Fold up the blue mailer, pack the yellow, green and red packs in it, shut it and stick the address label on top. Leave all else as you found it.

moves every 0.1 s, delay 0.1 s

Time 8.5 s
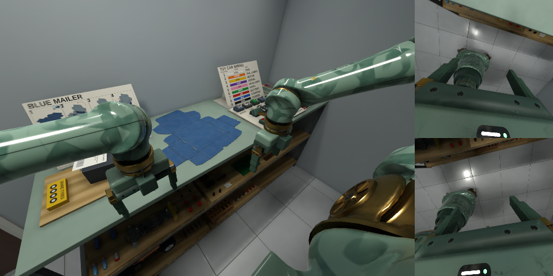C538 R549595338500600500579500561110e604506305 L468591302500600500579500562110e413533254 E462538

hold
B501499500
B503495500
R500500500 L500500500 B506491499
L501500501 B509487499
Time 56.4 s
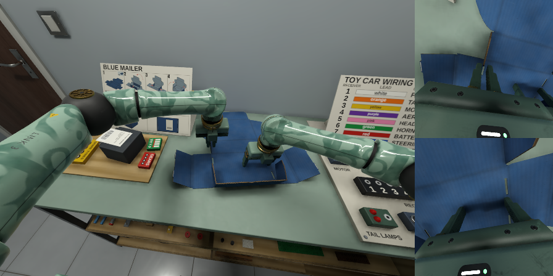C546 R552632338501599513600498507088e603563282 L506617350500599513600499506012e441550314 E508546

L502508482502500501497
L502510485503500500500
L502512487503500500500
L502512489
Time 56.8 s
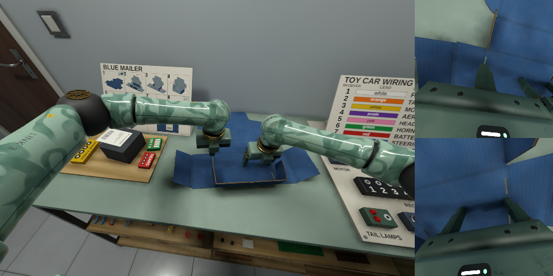C546 R552632338501599513600498507088e603563282 L507620341499598519600500506000e438551314 E508546

L502511491501500500500
L501510496501500500500
L500510500
L500510501
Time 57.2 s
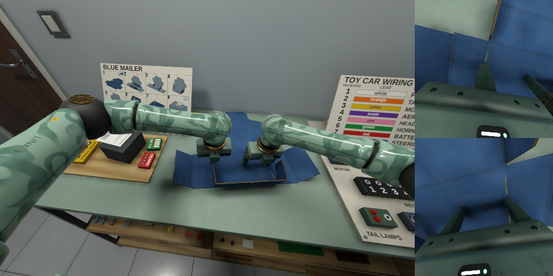C546 R552632338501599513600498507088e603563282 L507624338499598521600500506000e438553314 E508546

L501510501
L501509501
L500508501
L500508501
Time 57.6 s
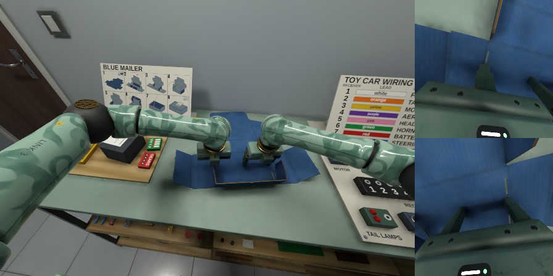C546 R552632338501599513600498507088e603563282 L507629338499598521600500506000e439555314 E508546

L500507500
L500506500
R500510499499500502496 L500508500
R500501499 L500510500
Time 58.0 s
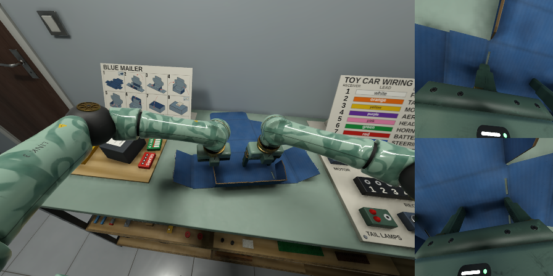C546 R552632338501599513600498507088e603563282 L507630338499598521600500506000e439557314 E508546

R500488498499500502496 L500512500
R500468499500500502496e509479500
R502454498
R506451498499499501496
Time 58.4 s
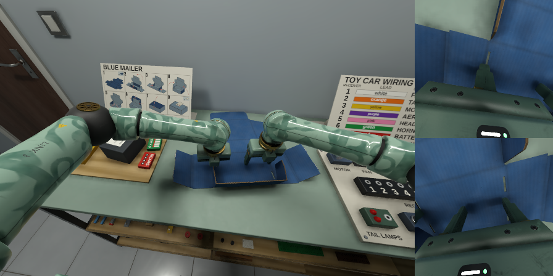C546 R552622337500599513600499507080e606555282 L507630338499598521600500506000e439557313 E508546

R512455498
R528470497496500500496
R544485496493501499500
R552494496493501499496
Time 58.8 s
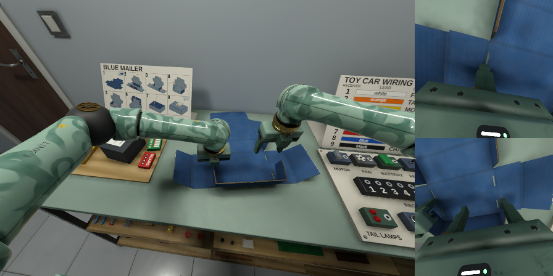C546 R559607335499599511600500507072e611548280 L507630338499598521600500506000e439557314 E508546

R553498497494500500500
R552501501495500500496
R551503505496500500500
R551505509498500501496
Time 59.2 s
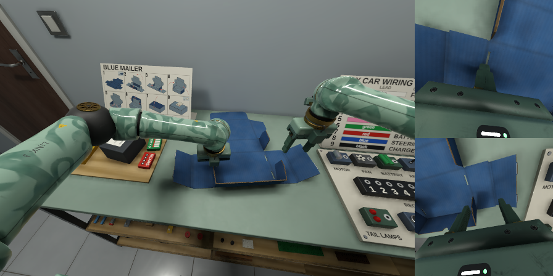C546 R584605334499600501600501506064e620547270 L507630338499598521600500506000e439557314 E508546

R550508512499501502500
R545513513500501503496
R538519513500500503500
R523529511500500503496
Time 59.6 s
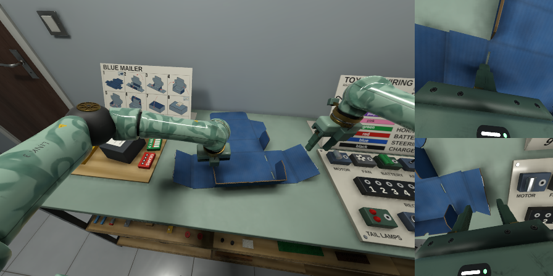C546 R605609338494600499600506506056e621550269 L507630338499598521600500506000e439557313 E508546

R508535509500500503500
R501533507500500502496
R499527505501500501500
R498515503501500501496
